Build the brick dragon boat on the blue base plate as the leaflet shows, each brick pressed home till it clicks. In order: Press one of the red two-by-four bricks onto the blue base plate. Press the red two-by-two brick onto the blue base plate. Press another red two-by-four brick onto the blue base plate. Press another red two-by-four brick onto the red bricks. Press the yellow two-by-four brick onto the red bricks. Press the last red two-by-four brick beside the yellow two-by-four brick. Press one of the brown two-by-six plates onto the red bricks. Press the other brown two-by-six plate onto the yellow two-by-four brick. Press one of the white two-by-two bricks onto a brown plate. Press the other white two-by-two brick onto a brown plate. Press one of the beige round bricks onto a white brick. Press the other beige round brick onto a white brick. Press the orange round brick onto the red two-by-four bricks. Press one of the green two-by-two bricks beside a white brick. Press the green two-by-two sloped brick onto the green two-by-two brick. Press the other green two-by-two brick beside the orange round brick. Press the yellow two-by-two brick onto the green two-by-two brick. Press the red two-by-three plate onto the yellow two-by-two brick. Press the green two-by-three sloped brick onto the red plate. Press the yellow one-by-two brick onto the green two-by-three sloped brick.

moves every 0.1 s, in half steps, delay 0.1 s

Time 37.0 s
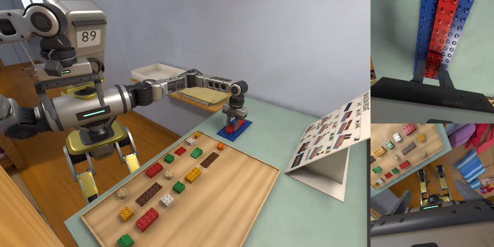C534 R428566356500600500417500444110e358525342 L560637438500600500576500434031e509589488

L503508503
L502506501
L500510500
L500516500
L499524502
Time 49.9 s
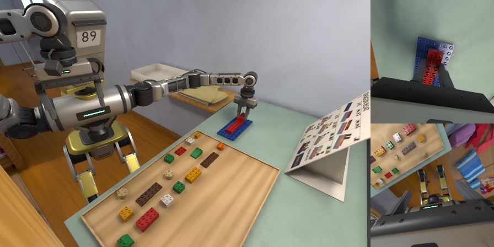C534 R428566356500600500417500444110e358525342 L578633458500600500576500435031e512589484

L500510500
L498514499
L498518501
L498524501
L499524502
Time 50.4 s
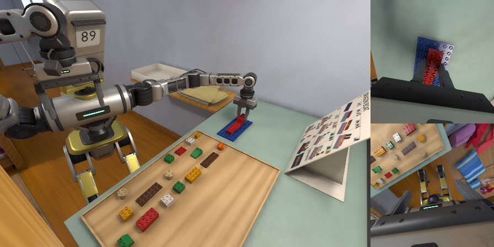C534 R427566356500600500417500444110e358525342 L578634458501600500576499435031e511589485

hold
hold
L499510502
L498502501501500502516
L498500501
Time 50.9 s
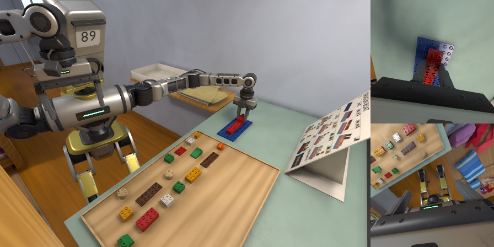C534 R427566356500600500417500444110e358525342 L578634458501600500576499435031e511589485

hold
L501498498
L501496498
L496480493
L487464481
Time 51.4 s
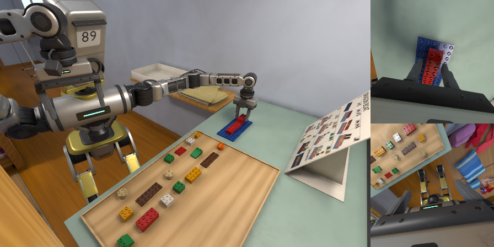C534 R428566356500600500417500444110e358525342 L578634458500600500576500435047e511589485

L470464460
L457472441
L446484428
L439494417
L436500414499500502500
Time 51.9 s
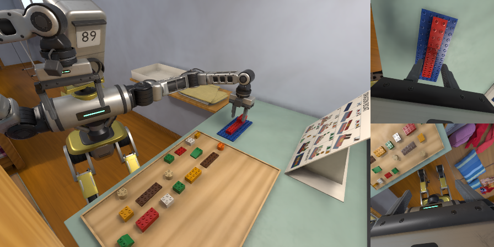C534 R428566356500600500417500444110e358525342 L567626444501600500576499435047e511589485

L436502412
L438502413
L438502413
L436502412
L436502412
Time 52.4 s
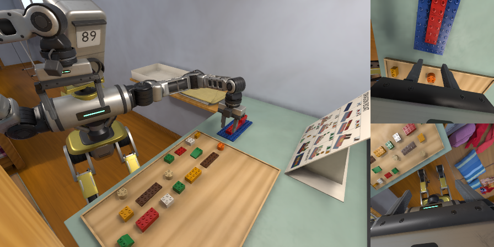C534 R428566356500600500417500444110e358525342 L550626420501600500576500435047e514589481

L438502415
Re500498500 L438502415e526494447
L438502415e526490439
L438498413e526492433
L436502414500498500500e524496428
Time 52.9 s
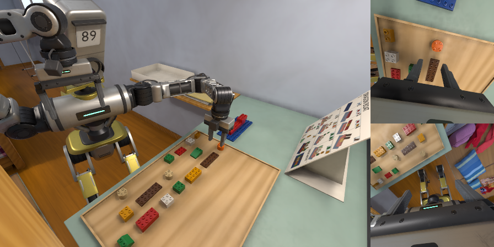C534 R428566356500600500417500444110e358525342 L532627396500600500576500435047e521588467

L436502414e520492418
L438502415
L440502415
L447508426
L456512439
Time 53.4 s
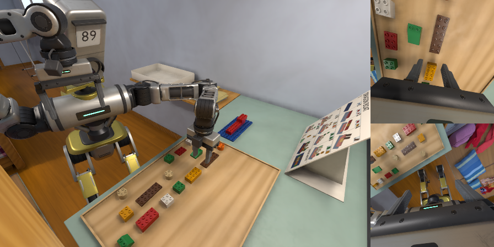C534 R428566356500600500417500444110e358524342 L515627372501600500576500435047e526587444

L469520457
L481522473
L491514489
hold
L500500500
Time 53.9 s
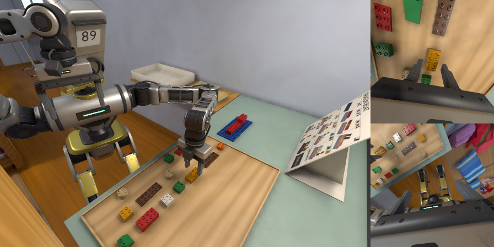C534 R428566356500600500417500444110e358524342 L509631364500600500576500435047e526588433

hold
L500504500
L501516498
L501530498
L500534500500502500500
L499528502
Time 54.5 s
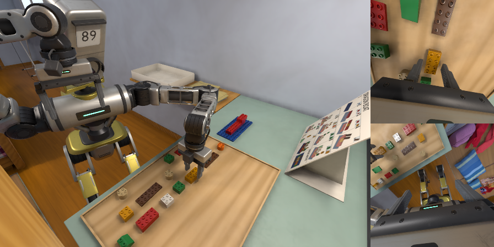C534 R428566356500600500417500444110e358524342 L509636363500600500576500435047e526589433

L502514501
hold
L500500500
L500500500500500500460
L500500500500500500460
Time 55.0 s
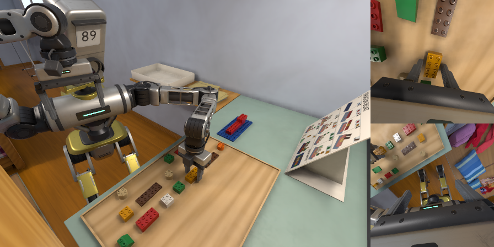C534 R428566356500600500417500444110e358524342 L509639364500600500576500435047e526591433

L500500500500500500465
hold
hold
L500502500
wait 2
L503482505
L509462513
L522452532
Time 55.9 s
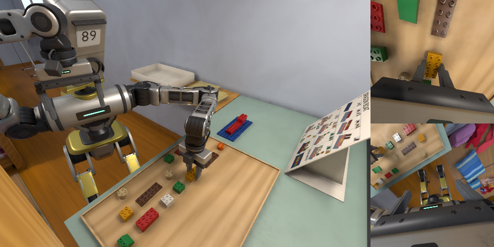C534 R428566356500600500417500444110e358524342 L509636364500600500576500435031e526590434

L535456550
L549468567
L556480577
L559488582
L560490585
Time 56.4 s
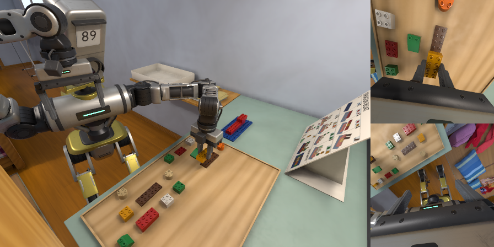C534 R428566356500600500417500444110e358525342 L521627381500600500576499435031e526588449

L560492585
L560494585
L560492585
L559492582
L559492582
